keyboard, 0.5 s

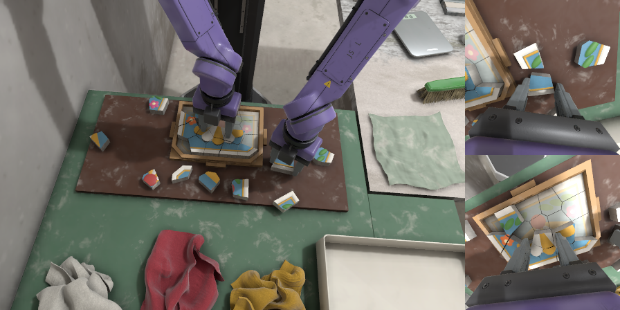R -7 646 421, 0 100 -1, 96 0 -27, 51. L 159 665 340, 0 100 0, 85 0 -53, 50. Camera 704, 4 88 47, 100 -5 0

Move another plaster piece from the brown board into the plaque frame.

R> a1 r8 s1 x4 L> a1 r19 w1 x10
